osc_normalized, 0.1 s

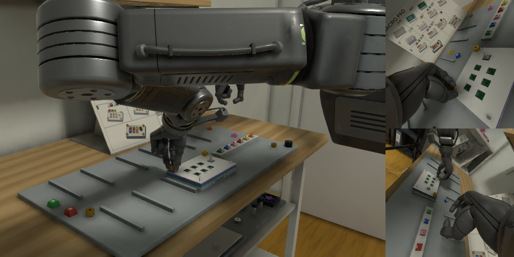R 442 -127 139, 0 0 -100, 34 94 0, 11, tips 15 23 90, 14 56 91, 6 36 62, -8 34 55, -18 33 50. L 431 117 49, 0 0 -100, -90 44 0, 8, tips 14 -28 105, 19 -48 106, 5 -48 106, -8 -35 53, -18 -33 48. Base. Camera -41 673 361, 58 -76 -30, -79 -61 3

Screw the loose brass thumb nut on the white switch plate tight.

[0.000, 0.000, 0.000, 0.000, 0.000, 0.000, 0.74, 0.000, 0.000, 0.000, 0.000, 0.000, 0.000, 0.000, 0.000, 0.000, 0.000, 0.000, 0.000, 0.000, 0.000, 0.000, 0.000, 0.000, 0.000, 0.000, 0.000, 0.000, 1.00, 0.000, 0.000, 0.000, 0.000, 0.000, 0.000, 0.007, -0.004, -0.004, 0.000, 0.000, 0.000, 0.000, 0.000, 0.000, 0.000, 0.000, 0.000]
